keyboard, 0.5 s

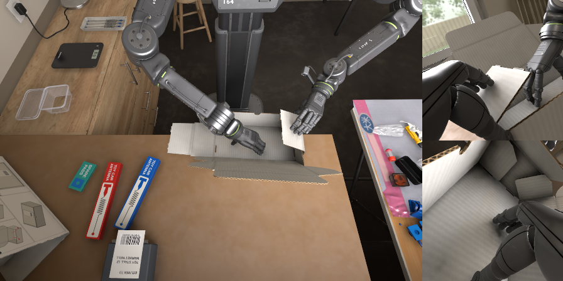R 105 716 347, 1 100 -1, 99 -1 -16, 81, tips 12 -11 103, 18 89 104, 3 88 105, -11 90 102, -23 87 86. L 253 637 392, -52 80 -31, 24 48 84, 81, tips 12 12 103, 18 -83 106, 3 -89 105, -10 -90 102, -23 -88 86. Base. Camera 1560, -3 89 46, 100 3 0

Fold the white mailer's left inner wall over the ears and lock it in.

R> d3 r70 w5 k1 e16 l2 x36 thumb 0 21 2 index -1 -11 2 middle -3 -1 -2 ring 0 -6 0 little 0 -5 3 L> a2 s1 i1 e1 l1 x15 thumb 0 -1 0 index 0 1 0
